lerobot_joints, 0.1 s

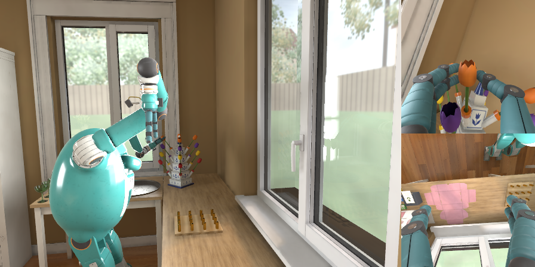R joints 128 9 77 101 54 116 -7, 287 -418 557, 0 0 -100, 0 100 0, 126, tips 0 -75 146, 12 74 147, -12 74 147. L joints 57 110 -125 82 127 88 121, 280 827 401, 76 48 43, 41 -87 26, 25, tips 0 21 145, 12 -20 146, -12 -20 146. Torso joints 485. Base. Camera 366 -1341 656, 10 99 -10, 99 -11 -2
{"right_j1.pos": 127.8, "right_j2.pos": 9.0, "right_j3.pos": 77.5, "right_j4.pos": 100.8, "right_j5.pos": 54.4, "right_j6.pos": 116.0, "right_j7.pos": -7.2, "right_grip.pos": 100, "right_thumb_x.pos": 0.0, "right_thumb_y.pos": -74.9, "right_thumb_z.pos": 145.6, "right_index_x.pos": 11.5, "right_index_y.pos": 73.6, "right_index_z.pos": 146.7, "right_middle_x.pos": -11.5, "right_middle_y.pos": 73.6, "right_middle_z.pos": 146.7, "left_j1.pos": 56.8, "left_j2.pos": 109.9, "left_j3.pos": -125.4, "left_j4.pos": 81.7, "left_j5.pos": 126.9, "left_j6.pos": 88.1, "left_j7.pos": 120.8, "left_grip.pos": 20, "left_thumb_x.pos": 0.0, "left_thumb_y.pos": 21.3, "left_thumb_z.pos": 144.7, "left_index_x.pos": 11.5, "left_index_y.pos": -20.5, "left_index_z.pos": 146.5, "left_middle_x.pos": -11.5, "left_middle_y.pos": -20.4, "left_middle_z.pos": 146.4, "t1.pos": 485.3, "forward.pos": 0.0, "left.pos": 0.0, "turn_left.pos": 0.0}

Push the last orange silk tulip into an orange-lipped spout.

{"right_j1.pos": 127.8, "right_j2.pos": 8.9, "right_j3.pos": 77.4, "right_j4.pos": 100.7, "right_j5.pos": 54.4, "right_j6.pos": 116.0, "right_j7.pos": -7.1, "right_grip.pos": 100, "right_thumb_x.pos": 0.0, "right_thumb_y.pos": -74.9, "right_thumb_z.pos": 145.6, "right_index_x.pos": 11.5, "right_index_y.pos": 73.6, "right_index_z.pos": 146.8, "right_middle_x.pos": -11.5, "right_middle_y.pos": 73.6, "right_middle_z.pos": 146.8, "left_j1.pos": 56.5, "left_j2.pos": 108.2, "left_j3.pos": -125.5, "left_j4.pos": 80.8, "left_j5.pos": 127.9, "left_j6.pos": 88.4, "left_j7.pos": 120.7, "left_grip.pos": 8, "left_thumb_x.pos": 0.0, "left_thumb_y.pos": 6.4, "left_thumb_z.pos": 139.6, "left_index_x.pos": 11.5, "left_index_y.pos": -7.8, "left_index_z.pos": 142.5, "left_middle_x.pos": -11.5, "left_middle_y.pos": -8.2, "left_middle_z.pos": 142.4, "t1.pos": 485.2, "forward.pos": 0.0, "left.pos": 0.1, "turn_left.pos": 0.0}
